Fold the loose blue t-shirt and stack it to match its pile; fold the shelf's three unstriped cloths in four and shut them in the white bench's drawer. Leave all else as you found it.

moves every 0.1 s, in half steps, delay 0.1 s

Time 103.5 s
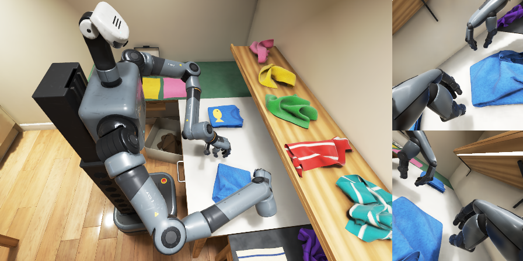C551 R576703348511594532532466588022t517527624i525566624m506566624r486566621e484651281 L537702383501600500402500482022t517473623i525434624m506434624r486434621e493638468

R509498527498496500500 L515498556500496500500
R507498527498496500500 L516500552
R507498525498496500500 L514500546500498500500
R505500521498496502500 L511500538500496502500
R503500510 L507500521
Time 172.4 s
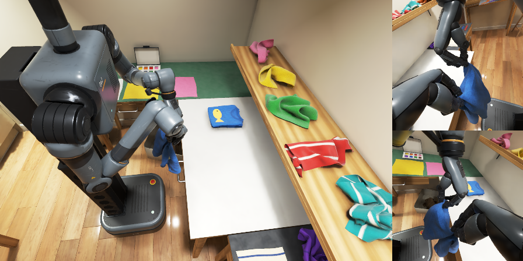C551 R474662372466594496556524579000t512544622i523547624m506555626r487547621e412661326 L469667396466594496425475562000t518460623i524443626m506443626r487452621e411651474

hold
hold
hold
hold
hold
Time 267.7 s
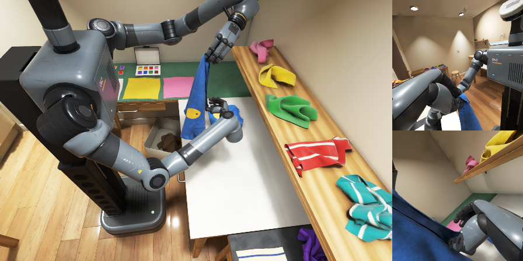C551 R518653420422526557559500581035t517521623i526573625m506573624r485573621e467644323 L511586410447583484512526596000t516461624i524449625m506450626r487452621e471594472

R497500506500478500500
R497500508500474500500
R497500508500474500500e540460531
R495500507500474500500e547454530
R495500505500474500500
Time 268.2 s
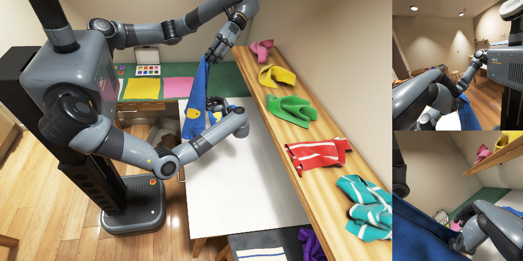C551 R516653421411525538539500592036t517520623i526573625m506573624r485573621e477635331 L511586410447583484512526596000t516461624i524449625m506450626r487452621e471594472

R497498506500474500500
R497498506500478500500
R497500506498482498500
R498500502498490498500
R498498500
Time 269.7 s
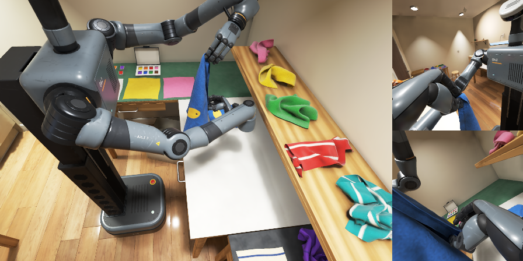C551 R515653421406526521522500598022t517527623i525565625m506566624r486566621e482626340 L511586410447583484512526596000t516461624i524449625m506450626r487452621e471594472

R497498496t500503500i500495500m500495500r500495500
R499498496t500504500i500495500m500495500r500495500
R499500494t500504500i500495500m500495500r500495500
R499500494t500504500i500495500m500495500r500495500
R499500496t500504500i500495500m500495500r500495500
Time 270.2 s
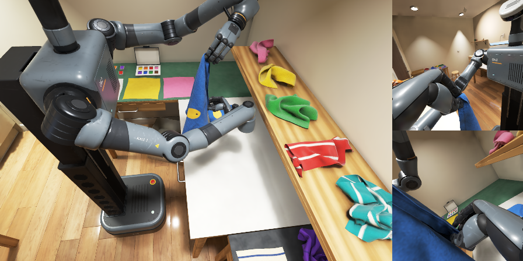C551 R515653419406526521522500598010t517532623i525558625m506558625r486558621e482627339 L511586410447583484512526596000t516461624i524449625m506450626r487452621e471594472

R499500496t500504500i500495500m500495500r500495500
R499500496t500504500i499494500m500495500r500495500
R499500496502498500500t500505500i499494500m500495500r500495500
Rt500505500i499494499m500495500r500495500
Rt500506500i500494499m500494500r500495500
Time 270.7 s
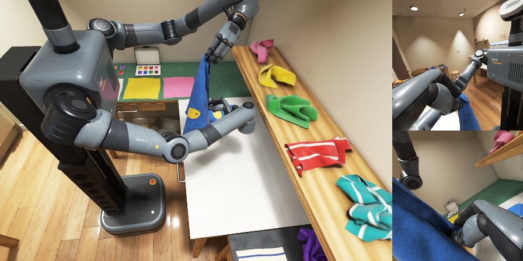C551 R515653418406526521521499598000t517535624i524552625m506552625r487551621e482627338 L511586410447583484512526596000t516461624i524449625m506450626r487452621e471594472

Rt500507499
Rt502517494i499489496m500494497
Rt504532486i498482492m500490494
Rt507543477i498475487m500487492
Rt507542478
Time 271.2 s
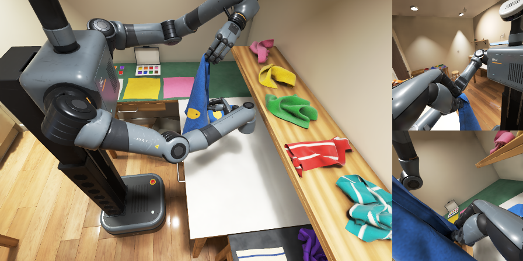C551 R515653418406526520521500598000t515536624i524550625m506549625r487547621e482627338 L511586410447583484512526596000t516461624i524449625m506450626r487452621e471594472

hold
hold
hold
hold
hold
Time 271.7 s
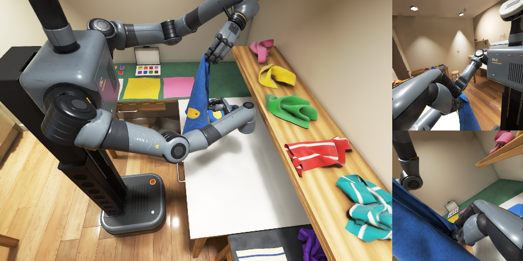C551 R515653418406526520521500598000t515537624i524550625m506549625r487547621e482627338 L511586410447583484512526596000t516461624i524449625m506450626r487452621e471594472

hold
hold
hold
hold
hold
hold
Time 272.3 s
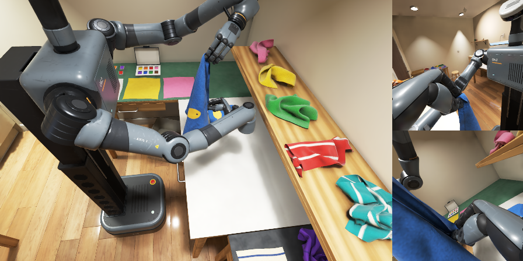C551 R515653418406526520521500598000t515537624i524550625m506549625r487547621e482627338 L511586410447583484512526596000t516461624i524449625m506450626r487452621e471594472

hold
hold
hold
hold
R503498494498506500500 L496500499
R507498491498512498500 L494500499500502498500
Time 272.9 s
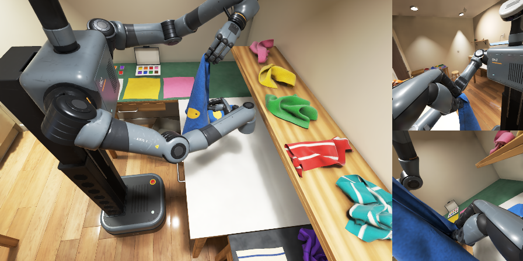C551 R515653418406526522523500597000t515537624i524550625m506549625r487547621e481628337 L510586410447583484512526596000t516461624i524449625m506450626r487452621e470594473

R510498487499514496500 L494500497
R510496483497514494500 L493500495
R510496481497514494500 L492502497500502498500
R510496481497516494500 L492502497
R511494479497518494500 L492502497
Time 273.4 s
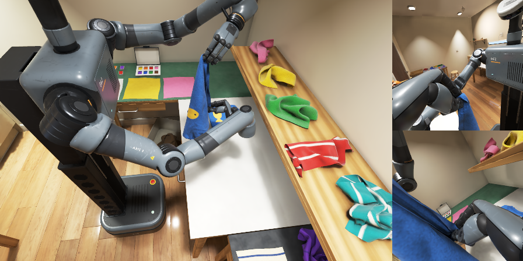C551 R518653414412532534536501593000t515537624i524550625m506549625r487547621e478633327 L509586409448584485514526596000t516461624i524449625m506450626r487452621e470595473

R511492475497518494500 L492502497500502498500
R509492473497520494500e480514449 L492502497
R510492471497522494500 L494504497500502498500
R510490467497522494500 L494504497500504498500
R509488465497522494500 L497504496
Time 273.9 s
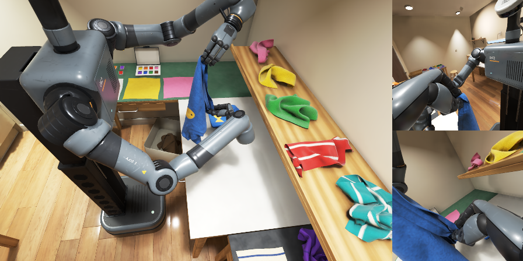C551 R522651407422539549554501584000t515537624i524550625m506549625r487547621e472638313 L507587408450585486517526595000t516461624i524449625m506450626r487452621e470596473

R507488463495520491500 L499506496498502498500
R507486461493520491500 L499506496499504496500
R506484454489520491500 L499506496499504494500
R505482448487520488500 L499506496499504494500
R505478444487518488500 L499506496499504494500e500496502
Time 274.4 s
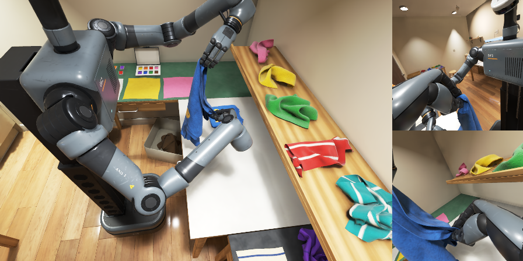C551 R524647395438550560570502572000t515537624i524550625m506549625r487547621e464639299 L507589407453587487521526594000t516461624i524449625m506450626r487452621e470597473

R505474442487518490500 L499506496499504494500
R508472440487520490500 L499508496499504494500e497492508
R506472438487520488500 L499510496497506494500e499490506
R506470440485520488500 L501508496497504494500e497494506
R505468442485518490500 L501508496499504492500
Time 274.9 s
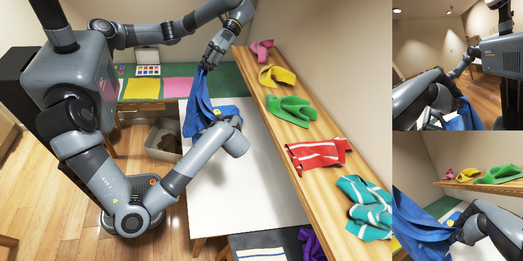C551 R527640379456564562582502557000t515537624i524550625m506549625r487547621e457634285 L507592406457589487526526593000t516461624i524449625m506450626r487452621e469595474

R503468444487516490500 L499508496499504492500
R502468450485516492500 L499508496499504494500
R502466454485512494500 L500508498499504496500
R502462454484508496500 L500510500499504496500
R502462456482508498500 L502510500499504496500
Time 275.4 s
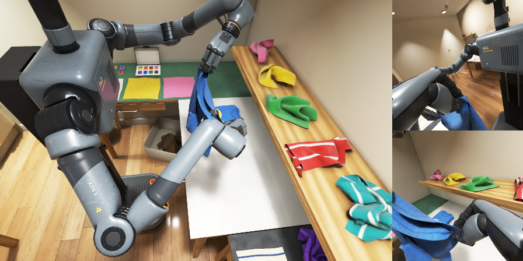C551 R528631364469576558589502545000t515537624i524550625m506549625r487547621e453627275 L507594405462592487531526591000t516461624i524449625m506450626r487452621e469596474

R499460460482508498500 L504508499499504496500
R497458461484508496500 L504508499497502496500
R497456461484508496500 L502508498497502494500
R495458463484506498500 L502508500499504494500
R494458465486506498500 L504508501
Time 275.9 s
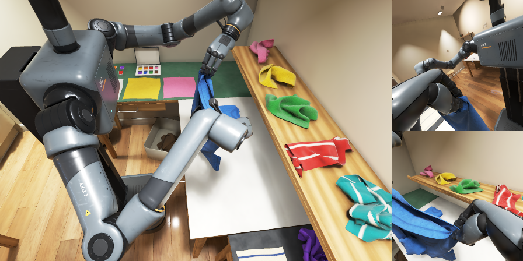C551 R528620353475585547593506537000t515538624i524550625m506549625r487547621e453617269 L508597405466593486535526590000t516461624i524449625m506450626r487452621e469598474

R494460467486506498500 L504508499498502498500
R494460469486506498500 L504508499499502496500e499492504
R493460473486506498500 L504506501499502496500e499486508
R493460475488506498500 L504506501499502496500e499488506
R493464477490506499500 L504506501499502496500e502494500
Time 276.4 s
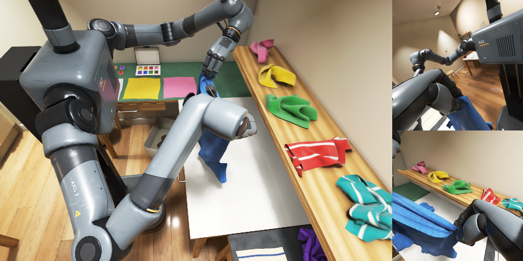C551 R527609344480590538595508531000t515538624i524550625m506549625r487547621e454609266 L510599405469594486538526589000t516461624i524449625m506450626r487452621e469596475

R495466479490504497500 L504506501
R494470481490504499500 L504506501498502498500
R496474483492504499500 L502504500
R497484490494502499500 L502502502500502498500
hold
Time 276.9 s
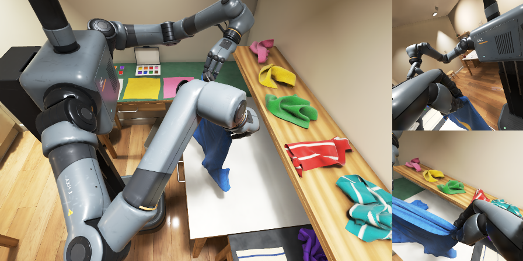C551 R526602340483593531596509526000t515538624i524550625m506549625r487547621e454603264 L511600405471595485540526588000t516461624i524449625m506450626r487452621e469596474

hold
R500500500
hold
L498500500
hold
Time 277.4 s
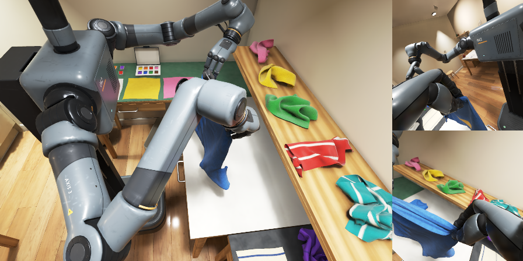C551 R526602340483594531596509527000t515538624i524550625m506549625r487547621e454603264 L511600405471595486540526588000t516461624i524449625m506450626r487452621e469596474

hold
hold
hold
hold
hold
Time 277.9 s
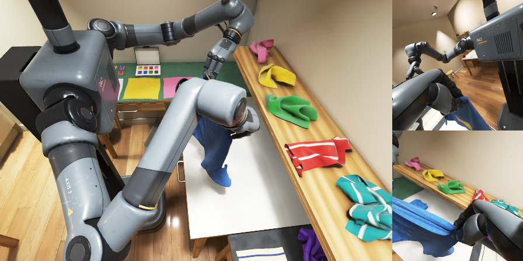C551 R526602340483594531596509527000t515538624i524550625m506549625r487547621e454603264 L511600405471595486540526588000t516461624i524449625m506450626r487452621e469596474

hold
hold
hold
hold
hold
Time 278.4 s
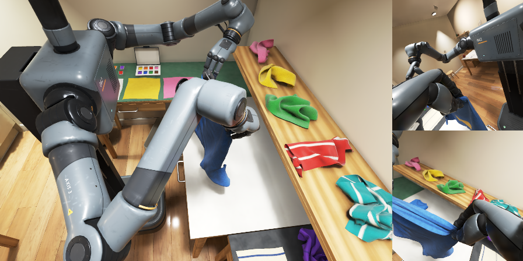C551 R526602340483594531596509527000t515538624i524550625m506549625r487547621e454603264 L511600405471595486540526588000t516461624i524449625m506450626r487452621e469596474

hold
hold
hold
hold
hold
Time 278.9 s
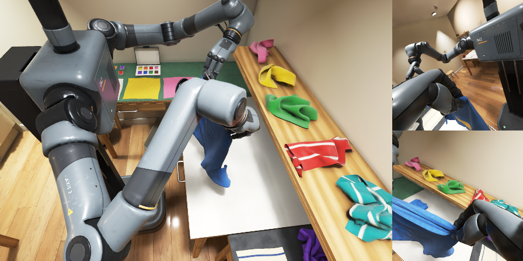C551 R526602340483594531596509527000t515538624i524550625m506549625r487547621e454603264 L511600405471595486540526588000t516461624i524449625m506450626r487452621e469596474

hold
hold
hold
hold
hold
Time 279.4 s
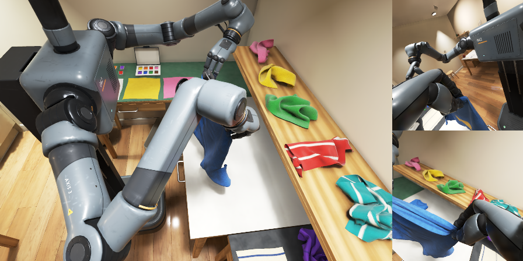C551 R526602340483594531596509527000t515538624i524550625m506549625r487547621e454603264 L511600405471595486540526588000t516461624i524449625m506450626r487452621e469596474

hold
hold
hold
hold
hold
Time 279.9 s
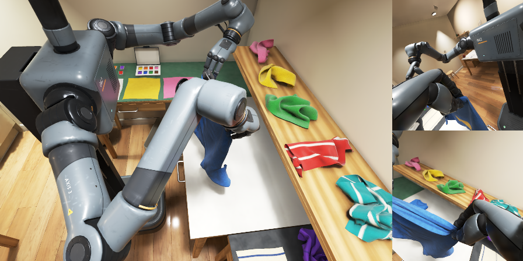C551 R526602340483594531596509527000t515538624i524550625m506549625r487547621e454603264 L511600405471595486540526588000t516461624i524449625m506450626r487452621e469596474

hold
hold
hold
hold
hold
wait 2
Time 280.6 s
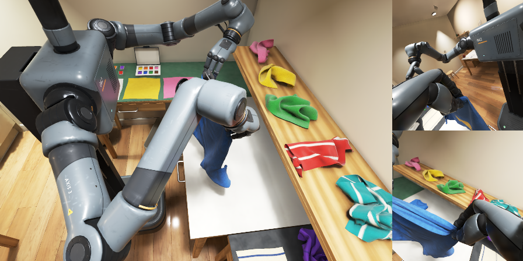C551 R526602340483594531596509527000t515538624i524550625m506549625r487547621e454603264 L511600405471595486540526588000t516461624i524449625m506450626r487452621e469596474

hold
hold
hold
hold
hold
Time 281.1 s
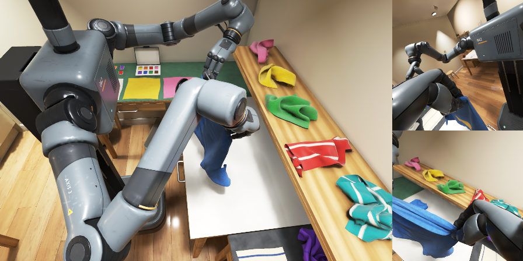C551 R526602340483594531596509527000t515538624i524550625m506549625r487547621e454603264 L511600405471595486540526588000t516461624i524449625m506450626r487452621e469596474

hold
hold
hold
hold
hold
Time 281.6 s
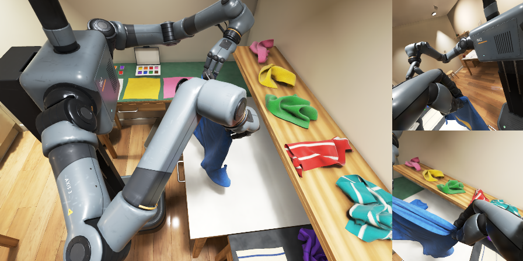C551 R526602340483594531596509527000t515538624i524550625m506549625r487547621e454603264 L511600405471595486540526588000t516461624i524449625m506450626r487452621e469596474

hold
hold
hold
hold
hold
hold
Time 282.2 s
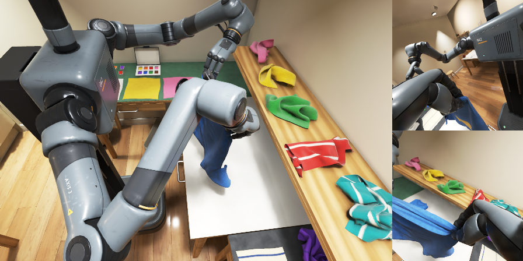C551 R526602340483594531596509527000t515538624i524550625m506549625r487547621e454603264 L511600405471595486540526588000t516461624i524449625m506450626r487452621e469596474

hold
hold
hold
hold
hold
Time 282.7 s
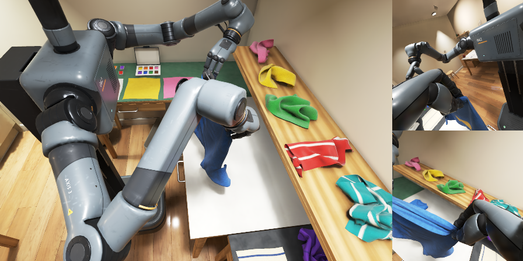C551 R526602340483594531596509527000t515538624i524550625m506549625r487547621e454603264 L511600405471595486540526588000t516461624i524449625m506450626r487452621e469596474

hold
hold
hold
hold
hold
hold
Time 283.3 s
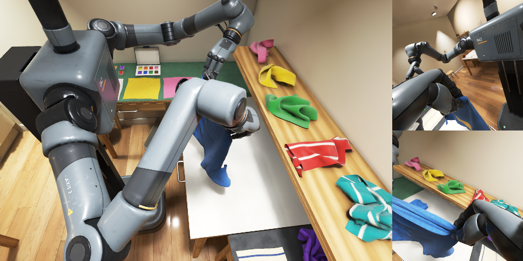C551 R526602340483594531596509527000t515538624i524550625m506549625r487547621e454603264 L511600405471595486540526588000t516461624i524449625m506450626r487452621e469596474

hold
hold
hold
hold
hold
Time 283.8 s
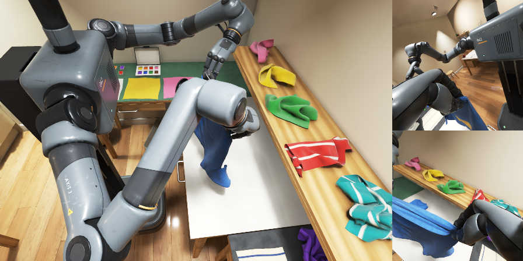C551 R526602340483594531596509527000t515538624i524550625m506549625r487547621e454603264 L511600405471595486540526588000t516461624i524449625m506450626r487452621e469596474

hold
hold
hold
hold
hold
hold
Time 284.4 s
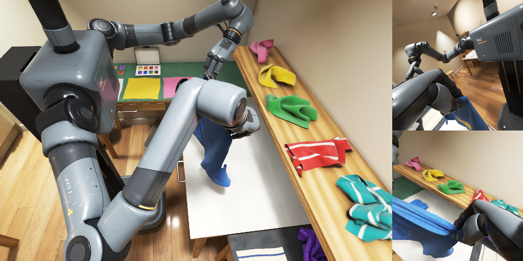C551 R526602340483594531596509527000t515538624i524550625m506549625r487547621e454603264 L511600405471595486540526588000t516461624i524449625m506450626r487452621e469596474

hold
hold
hold
hold
hold
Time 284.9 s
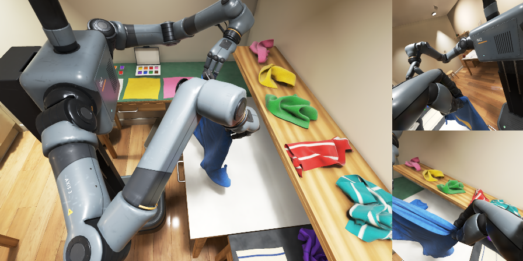C551 R526602340483594531596509527000t515538624i524550625m506549625r487547621e454603264 L511600405471595486540526588000t516461624i524449625m506450626r487452621e469596474

hold
hold
hold
hold
hold
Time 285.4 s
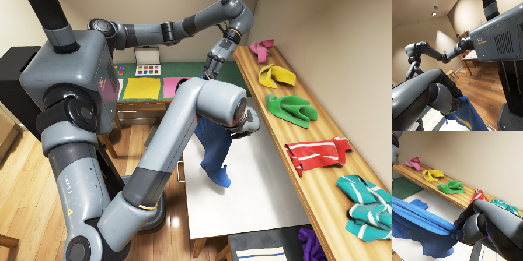C551 R526602340483594531596509527000t515538624i524550625m506549625r487547621e454603264 L511600405471595486540526588000t516461624i524449625m506450626r487452621e469596474

hold
hold
hold
hold
hold
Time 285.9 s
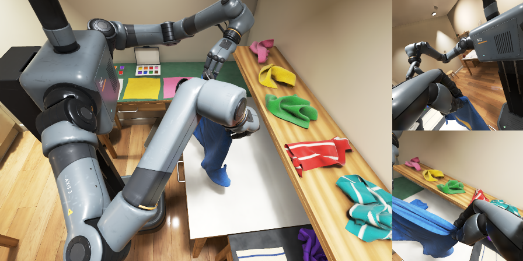C551 R526602340483594531596509527000t515538624i524550625m506549625r487547621e454603264 L511600405471595486540526588000t516461624i524449625m506450626r487452621e469596474

hold
hold
hold
hold
hold
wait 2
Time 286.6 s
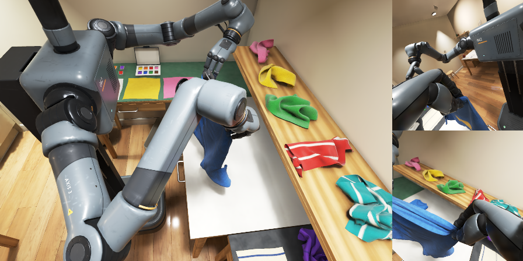C551 R526602340483594531596509527000t515538624i524550625m506549625r487547621e454603264 L511600405471595486540526588000t516461624i524449625m506450626r487452621e469596474

hold
hold
hold
hold
hold
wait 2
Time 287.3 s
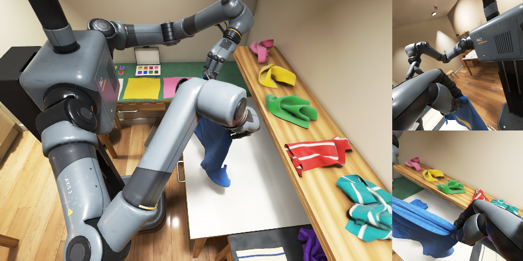C551 R526602340483594531596509527000t515538624i524550625m506549625r487547621e454603264 L511600405471595486540526588000t516461624i524449625m506450626r487452621e469596474

hold
hold
hold
hold
hold
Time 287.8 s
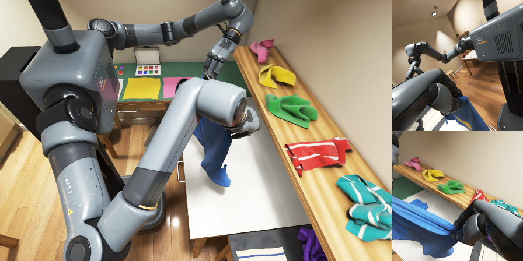C551 R526602340483594531596509527000t515538624i524550625m506549625r487547621e454603264 L511600405471595486540526588000t516461624i524449625m506450626r487452621e469596474

hold
hold
hold
hold
hold
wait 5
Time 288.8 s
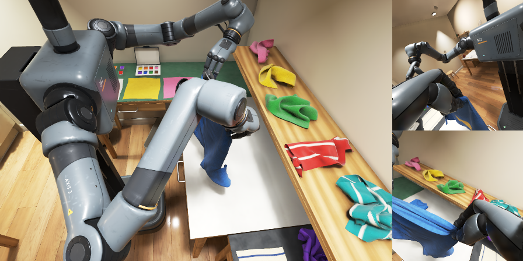C551 R526602340483594531596509527000t515538624i524550625m506549625r487547621e454603264 L511600405471595486540526588000t516461624i524449625m506450626r487452621e469596474

hold
hold
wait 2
R490500499499498504500 L490500499
R478500495501496508500 L480500495500498502500
R472500494501494510500 L474502495
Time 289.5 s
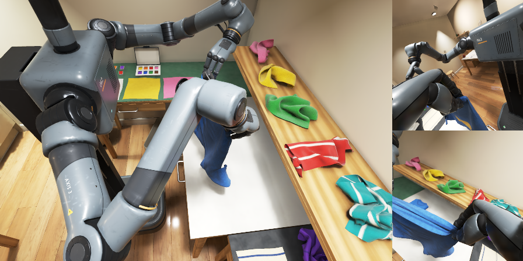C551 R524602339480593531595511528000t515538624i524550625m506549625r487547621e453603264 L510601404471595486540526588000t516461624i524449625m506450626r487452621e468597475

R469500494501492510500 L472502494502498502500
R467502494500492512500 L472502494
R469504494500492514500 L470504494500498502500
R469504494500490514500 L470506494500498502500
R467506494500490514500 L470508494502498502500
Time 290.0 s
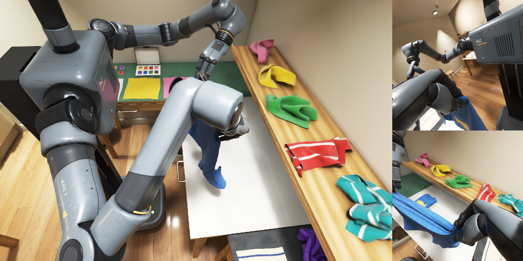C551 R515602337468590529591521534000t515538624i524550625m506549625r487547621e451604263 L502602403469594486538526589000t516461624i524449625m506450626r487452621e465600479

R464508495500490514500 L469508494502498502500
R465508493500490516500 L467512494499496504500
R465510493502488518500 L469512494
R467512494502488516500 L470514494502498502500e486504516
R469514494498490514500e489498495 L471516492502496502500
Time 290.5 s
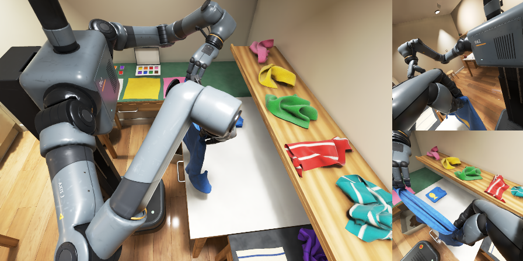C551 R505605336452584526583534544000t515538624i524550625m506549625r487547621e449606263 L493604401468594485535526590000t516461624i524449625m506450626r487452621e461603483

R469516494496494514500e479482487 L470520494
R467522494496494512500e472478484 L469524494500496500500
R464528495495494509500e473494489 L469528494500496500500
R464536495495494509500e475508493 L469534494500496500500
R467542494495494509500 L470540494500496500500
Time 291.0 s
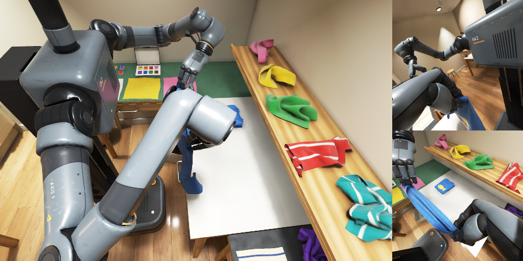C551 R495611334442579520576544547000t515538624i524550625m506549625r487547621e442604260 L485611399468593485531526592000t516461624i524449625m506450626r487452621e455606488

R470546494495494509500 L472546494500494502500
R472548494495494509500 L474548495500494502500
R476550495497494510500 L476548497500496500500
R480552497497494510500 L480550497500496498500
R486550496495494509500 L488550496500496500500
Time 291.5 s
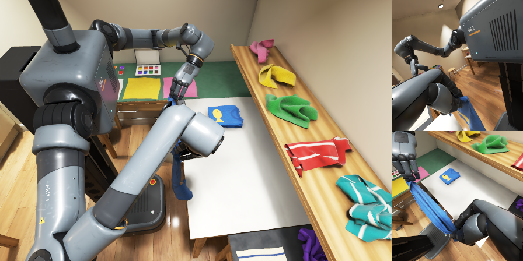C551 R487624332434574514569553550000t515538624i524550625m506549625r487547621e436608259 L478624397468593483526526593000t516461624i524449625m506451626r487452621e447613492

R492550497495496507500 L492550497500496500500
R498550498496500501500 L496548498498496498500
R500548498497502496500 L498548498
R498548500497502492500t508539479 L498548500501500496500
R496548499497504492500 L498548500501500496500
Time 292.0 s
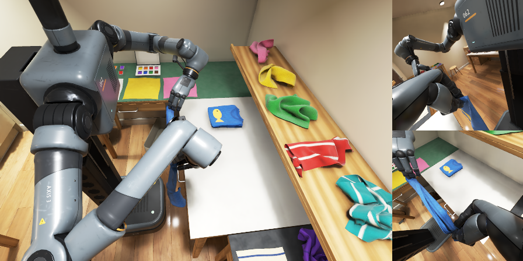C551 R486638331432573510567556548000t515538624i524550625m506549625r487547621e433610259 L477638396470593482524526594000t516461624i524449625m506451626r487452621e443618492

R498548498497504492500 L498550498499500496500
R500550498497502494500 L500550498499498496500
R500548498499502494500 L500548500
R498548500499504492500e475526507 L500548500501500496500
R498546500497504492500e477528507 L500548500499500496500
